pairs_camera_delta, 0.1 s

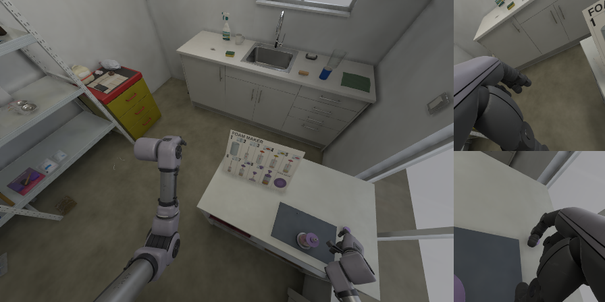R 508 424 702, 2 52 85, 80 -52 30, 33, tips 15 14 110, 24 79 111, 5 44 73, -11 40 65, -27 38 59. L -218 12 700, 0 53 85, -11 84 -53, 96, tips 15 12 123, 26 -105 124, 5 -106 125, -16 -106 122, -40 -102 103. Base. Camera 942, 0 -53 -85

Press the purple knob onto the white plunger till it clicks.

R: position x=+46 y=+7 z=+25 rotation rx=+0.0 ry=-1.3 rz=-2.1 grip=-1 thumb thumb_x=+0 thumb_y=+0 thumb_z=+0 index index_x=+0 index_y=+1 index_z=+0 middle middle_x=+0 middle_y=+0 middle_z=+0 ring ring_x=+0 ring_y=+0 ring_z=+0 little little_x=+0 little_y=+0 little_z=+0 | L: position x=+0 y=+0 z=+0 rotation rx=+0.0 ry=-0.1 rz=+0.0 | base forward=+0 left=+0 turn_left=+0.0
